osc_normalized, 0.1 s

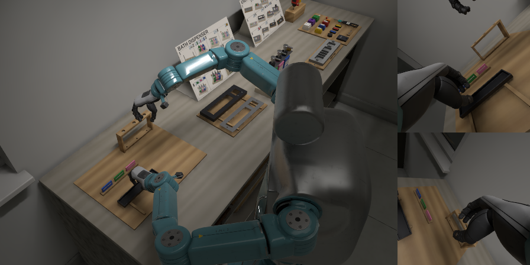R 621 -208 242, 0 0 -100, 100 0 0, 31, tips 15 24 124, 24 69 125, 7 70 126. L 595 -2 93, 28 -14 -95, -85 42 -31, 18, tips 15 -31 124, 24 -63 126, 6 -63 125. Base. Camera 224 680 1139, 14 -68 -72, -98 -21 1

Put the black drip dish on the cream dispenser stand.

[0.000, 0.000, 0.000, 0.000, 0.000, 0.000, 0.35, 0.000, 0.000, 0.000, 0.000, 0.000, 0.000, 0.000, 0.000, 0.000, 0.003, -0.026, -0.070, -0.005, -0.018, 0.009, 0.62, 0.000, 0.000, 0.000, 0.000, 0.000, 0.000, 0.000, 0.000, 0.000, 0.000, 0.000, 0.000]
